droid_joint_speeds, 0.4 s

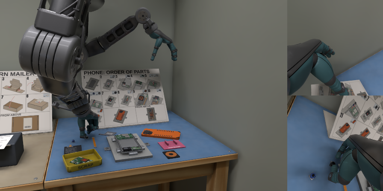R joints -20 15 -75 88 -39 -33 36, 22 113 10, 1 3 -100, 49 87 3, 10, tips 18 29 106, 18 65 108, 7 43 74, -10 40 66. L joints -11 19 -8 139 6 -89 20, 402 220 328, 0 0 -100, -100 0 0, 96, tips 15 12 123, 21 -106 124, 4 -106 125, -13 -107 122. Torso joints 589. Base. Camera -23 -805 368, 30 93 -20, 95 -30 1

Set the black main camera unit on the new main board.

[0.05, -0.02, -0.02, -0.10, 0.03, 0.08, -0.02, 0.89, 0.000, 0.000, 0.000, 0.000, 0.000, 0.000, 0.000, 0.000, 0.000, 0.000, 0.000, 0.000, 0.00, 0.00, 0.00, 0.00, 0.00, 0.00, 0.00, 0.00, 0.000, 0.000, 0.000, 0.000, 0.000, 0.000, 0.000, 0.000, 0.000, 0.000, 0.000, 0.000, 0.000, 0.000, 0.000, 0.000]
